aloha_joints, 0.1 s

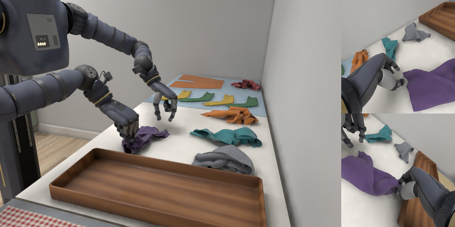R joints 45 42 -70 123 23 -78 73, 467 -99 56, 1 11 -99, 100 7 2, 0, tips 16 41 123, 16 56 125, 7 45 63, -10 43 56, -22 42 51. L joints 57 44 -78 114 29 -65 81, 524 100 63, 3 -23 -97, -100 0 -3, 15, tips 15 -25 124, 15 -68 125, 7 -44 74, -10 -40 66, -21 -39 59. Torso joints 659. Base. Camera 781 -744 401, -25 91 -34, 96 28 4
[0.987, 0.767, -1.369, 1.992, 0.506, -1.134, 1.409, 0.16, 0.015, -0.025, 0.124, 0.015, -0.068, 0.125, 0.007, -0.044, 0.074, -0.010, -0.040, 0.066, -0.021, -0.039, 0.059, 0.791, 0.741, -1.230, 2.151, 0.397, -1.354, 1.279, 0.00, 0.016, 0.041, 0.123, 0.016, 0.056, 0.125, 0.007, 0.045, 0.063, -0.010, 0.043, 0.056, -0.022, 0.042, 0.051, 0.659, 0.000, 0.000, 0.000]

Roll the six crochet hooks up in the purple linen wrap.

[1.004, 0.792, -1.358, 2.037, 0.547, -1.174, 1.399, 0.21, 0.015, -0.022, 0.124, 0.015, -0.070, 0.125, 0.007, -0.044, 0.073, -0.010, -0.040, 0.066, -0.021, -0.039, 0.059, 0.786, 0.765, -1.205, 2.168, 0.428, -1.321, 1.286, 0.00, 0.016, 0.051, 0.119, 0.018, 0.045, 0.120, 0.007, 0.045, 0.063, -0.010, 0.042, 0.056, -0.022, 0.041, 0.051, 0.659, 0.000, 0.000, 0.000]
